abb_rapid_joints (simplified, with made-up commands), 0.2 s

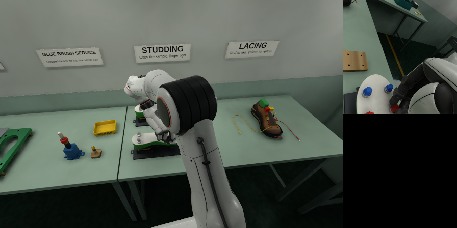R joints -15 29 90 -54 117 119, 534 49 141, 0 -1 -100, -76 -65 1, 0, tips 11 59 174, 34 77 177, 8 76 177, -14 61 80, -31 59 72. Torso joints 538. Base. Camera 23 138 761, 73 -17 -67, -22 -97 0
MoveAbsJ [-15.3,29.0,90.4,-54.4,116.8,119.3], v10, fine, tool0;
g_MoveTo 0.0;
Set_thumb [11.4,58.8,173.9];
Set_index [33.9,76.5,177.2];
Set_middle [7.9,75.7,176.9];
Set_ring [-14.0,60.7,79.5];
Set_little [-30.8,59.3,72.4];
Set_torso [537.7];
Set_base [0.0,0.0,0.0];

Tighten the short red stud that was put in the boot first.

MoveAbsJ [-15.2,29.1,90.7,-53.7,116.0,119.6], v20, fine, tool0;
Set_thumb [35.0,80.6,165.9];
Set_index [29.6,62.2,171.1];
Set_middle [8.1,63.8,171.2];
Set_ring [-14.3,60.6,79.4];
Set_little [-30.3,59.3,72.5];
Set_base [-0.1,0.0,0.0];
